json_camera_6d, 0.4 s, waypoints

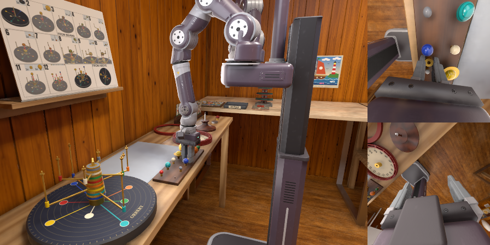R 309 -235 1457, 0 97 24, 75 -16 65, 94. L 17 158 1003, -1 97 24, -87 -13 48, 21. Base. Camera 426, 0 -97 -24
{"right": {"position": [0.309, -0.235, 1.457], "rotation": [-0.665, -0.180, 0.724, 0.746, -0.163, 0.645], "gripper": 0.094}, "left": {"position": [0.017, 0.158, 1.003], "rotation": [-0.500, 0.206, -0.841, -0.866, -0.129, 0.484], "gripper": 0.021}, "base": [0.000, 0.000, 0.000]}

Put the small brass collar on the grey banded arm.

{"right": {"position": [0.309, -0.235, 1.457], "rotation": [-0.665, -0.179, 0.725, 0.746, -0.163, 0.645], "gripper": 0.094}, "left": {"position": [0.010, 0.096, 0.981], "rotation": [-0.485, 0.207, -0.850, -0.874, -0.128, 0.468], "gripper": 0.000}, "base": [0.000, 0.000, 0.000]}
